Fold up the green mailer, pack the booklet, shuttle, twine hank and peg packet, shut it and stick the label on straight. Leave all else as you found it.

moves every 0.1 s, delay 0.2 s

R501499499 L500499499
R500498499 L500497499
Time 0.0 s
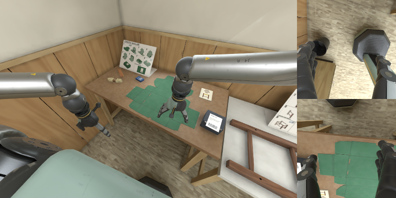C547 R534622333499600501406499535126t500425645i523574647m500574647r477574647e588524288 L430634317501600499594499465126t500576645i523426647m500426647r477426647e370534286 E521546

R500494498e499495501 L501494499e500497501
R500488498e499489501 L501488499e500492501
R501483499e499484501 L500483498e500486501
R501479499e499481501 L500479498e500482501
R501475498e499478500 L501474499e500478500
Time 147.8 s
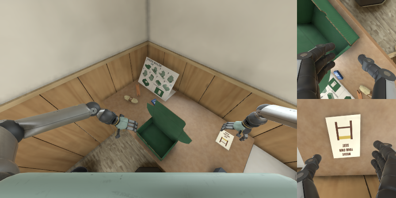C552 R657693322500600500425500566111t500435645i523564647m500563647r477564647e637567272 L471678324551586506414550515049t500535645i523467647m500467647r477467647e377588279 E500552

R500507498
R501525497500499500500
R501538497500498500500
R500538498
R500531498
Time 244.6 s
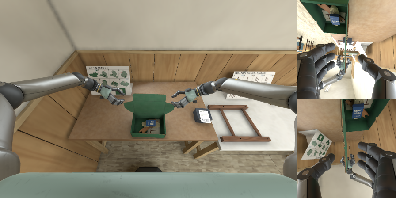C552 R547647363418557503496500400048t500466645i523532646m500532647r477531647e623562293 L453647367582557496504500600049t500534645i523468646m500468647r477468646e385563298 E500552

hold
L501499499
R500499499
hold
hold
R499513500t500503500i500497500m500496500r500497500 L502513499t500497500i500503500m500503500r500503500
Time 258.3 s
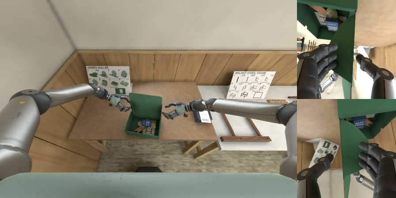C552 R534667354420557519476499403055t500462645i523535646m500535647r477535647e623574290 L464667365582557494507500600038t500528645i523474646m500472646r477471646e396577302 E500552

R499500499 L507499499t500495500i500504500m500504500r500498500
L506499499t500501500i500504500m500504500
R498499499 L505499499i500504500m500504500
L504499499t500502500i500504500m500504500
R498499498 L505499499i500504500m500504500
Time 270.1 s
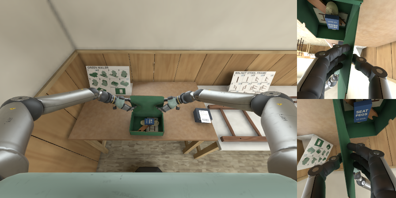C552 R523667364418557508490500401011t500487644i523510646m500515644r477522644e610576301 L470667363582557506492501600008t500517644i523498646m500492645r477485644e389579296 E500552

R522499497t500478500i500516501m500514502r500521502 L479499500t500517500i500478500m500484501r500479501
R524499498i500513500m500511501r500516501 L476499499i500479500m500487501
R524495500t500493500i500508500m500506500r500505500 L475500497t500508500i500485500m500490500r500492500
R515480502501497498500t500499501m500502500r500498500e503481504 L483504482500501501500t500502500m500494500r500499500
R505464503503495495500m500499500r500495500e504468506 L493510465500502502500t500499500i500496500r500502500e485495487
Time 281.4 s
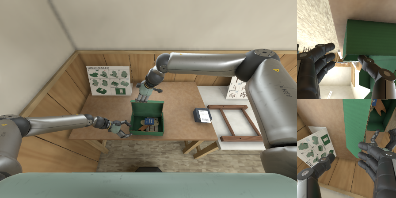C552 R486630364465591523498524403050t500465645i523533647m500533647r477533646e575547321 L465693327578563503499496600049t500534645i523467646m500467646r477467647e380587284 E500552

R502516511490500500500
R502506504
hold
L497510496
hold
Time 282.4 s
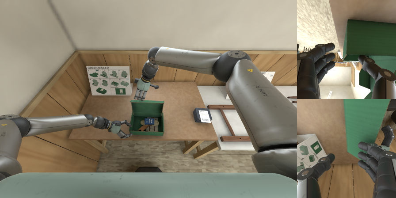C552 R484636369466594506498505400050t500465645i523533647m500533647r477533646e567551322 L465693326578563503499496600050t500535645i523467646m500467646r477467647e380587283 E500552

hold
hold
R502505488
R503509476
R503512472501501501500e518507498
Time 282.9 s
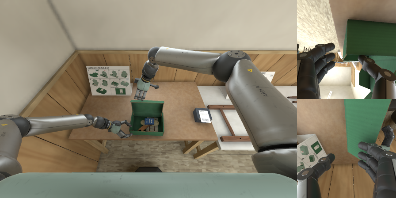C552 R484637367466594506498505400050t500465645i523533647m500533647r477533646e568551322 L465693326578563503499496600049t500535645i523467646m500467646r477467647e380587283 E500552

R502513472
R501515472501500500500
R500515472502500500500 Lt500503502
R499516473504500500500 L497511497
R499518475505499500500
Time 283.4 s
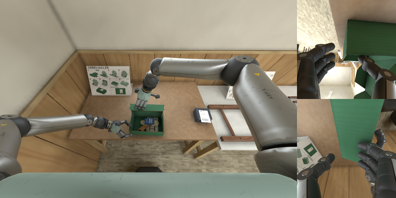C552 R485644352466594509497508400050t500465645i523531646m500533647r477533646e576555321 L465693326578563503499496600049t500535645i523467646m500467646r477467647e380587283 E500552

R499520476506499500500i500503500
R500521477507500500500
R500521477507500500500
R500522479508500500500i500503500
R500525482510500500500i500503501e496514498
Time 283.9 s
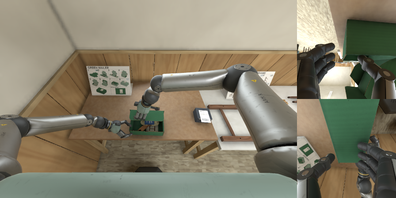C552 R484654340466592519497519402050t500465645i523532646m500533647r477533646e579563320 L465693327578563503499496600049t500534645i523467646m500467646r477467647e380587283 E500552

R500527486511500500500i500503501e495518497
R500529494512500500500e497522496 Lt500505501
R500530501511500500500e496521496
R500528509502500500500i500499500
R500525513493500501500
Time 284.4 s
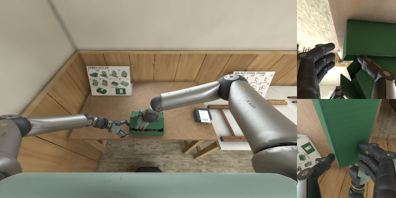C552 R484669335467587537497538408050t500465645i523537647m500533647r477533646e577573319 L465693327578563503499496600049t500534645i523467646m500467646r477467647e380587284 E500552

R500516511493500501500i500496500
Ri500495500
Ri500494500 Lt500504501
R500500501500500500500i500493500
Ri500493500
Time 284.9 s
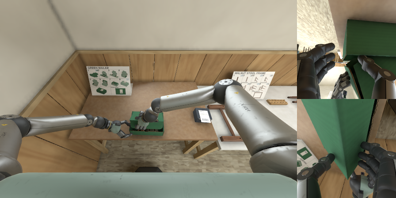C552 R484676338466589530497531405050t500465645i523537647m500533647r477533646e576576318 L465693327578563503499496600049t500534645i523467646m500467646r477467647e380587284 E500552

Ri500493500
Ri500493499
Ri500493499
R500501501501500500500i500493499
R500510500505500500500t500500501i500493500
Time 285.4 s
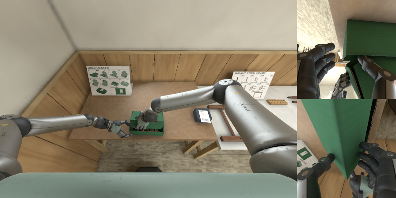C552 R484676338467589530497531405050t500465645i523534647m500533647r477533646e576576318 L465693327578563503499496600049t500534645i523467646m500467646r477467647e380587284 E500552

R500520497509500500500i500493500
R500523494511500500500i500493500
R500522492512500500500t500501500 L496509496
R501517490510500500500 L490502496493499503500
R502511488507500500500t500502500 L481493496492500503500t500503501
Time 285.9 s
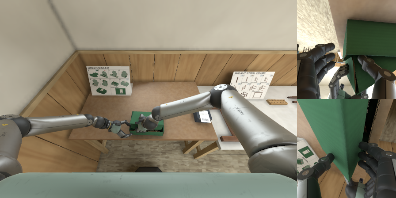C552 R484684335467584543497545411051t500464645i523533647m500533647r477533646e574583316 L465693327578563503499496600050t500535645i523467646m500467646r477467647e380587284 E500552

R503505486506500500500i500493499 L471482497494499503500
R504503483506500500500t500504499i500495499 L466470498496499502500t500499500
R503504482505500500500t500505499 L467463499t500498499
R502506484503499500500t500505499i500502500 L470466499t500497499
R502511487500499501500t500505499i500505501 L483479499
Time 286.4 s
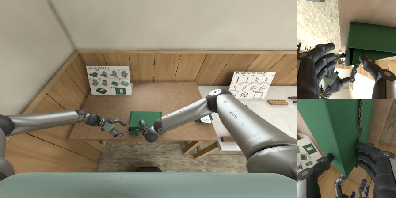C552 R486688328468579553497555416052t500463645i523525645m500533647r477533646e573586313 L451682325575566499499504600052t500537646i523467646m500467646r477467647e372576277 E500552

R502516491497500501500i500508501 L495492500
R502518494496500500500i500514503
R503519496496500500500t500503500i500521505
R500515498497500501500i500512502e502512494
R500511497497500501500i500503501e505512493
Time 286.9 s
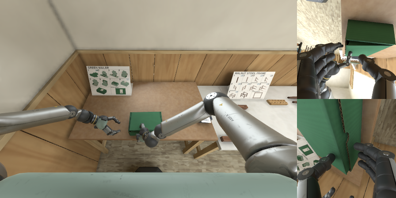C552 R486695324467580550497552415048t500467644i523531646m500533647r477533646e571590312 L446677325575566498499504600050t500535645i523467646m500467646r477467647e369573275 E500552

R501507497e503508495
Rt500501500
R501502499t500501500i500499500
hold
hold
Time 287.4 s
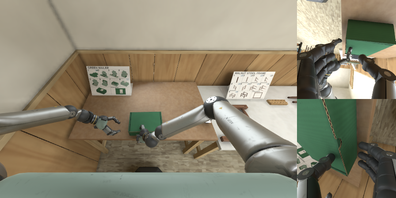C552 R486698324467581549497550414049t500466645i523534647m500533647r477533646e573593311 L446677325575566498499504600050t500535645i523467646m500467646r477467647e369573276 E500552

hold
hold
L502500499
hold
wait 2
R501485500
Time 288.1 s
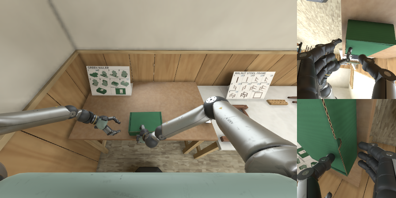C552 R486698324467581549497551414050t500465645i523534647m500533647r477533646e573593310 L446677325575566498499504600050t500535645i523467646m500467646r477467647e370573276 E500552

R501469500
R500460500t500500501
R501460499t500499500
R501461499
R501464499
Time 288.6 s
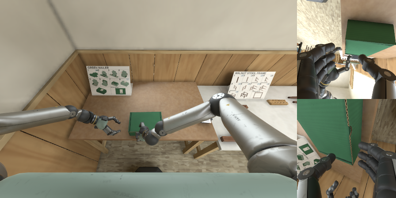C552 R486683323467581548497550413049t500466645i523534647m500533647r477533646e579588311 L446677325576566498499504600050t500535645i523467646m500467646r477467647e369573275 E500552

R501477500t500499500
hold
hold
hold
hold
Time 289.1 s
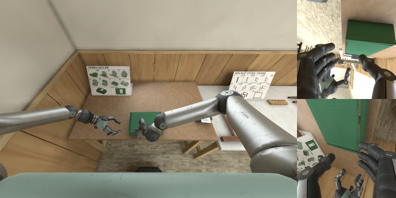C552 R486673323467581548497550413049t500466645i523534647m500533647r477533646e582586312 L446677325576566498499504600050t500535645i523467646m500467646r477467647e369573275 E500552

hold
R501499498
R501499497
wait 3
Rt500498501i500502501m500502501r500503501
Rt500489503i500518502m500511502r500514502
Rt500475504i500537499m500525503r500544498
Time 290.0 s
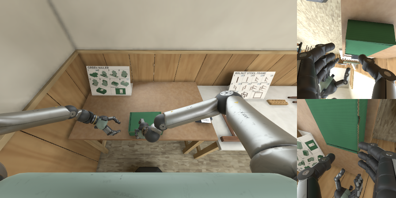C552 R486673323467581548497550413050t500465645i523534647m500533647r477533647e582586312 L446677325576566498499504600050t500535645i523467646m500467646r477467647e369573275 E500552

Rt500465500i500552491m500534500r500560486
Rt500468497i500546484m500530498r500546485
Ri500528486m500518497r500524487
Ri500513491r500512492
Ri500509493m500502499r500508494
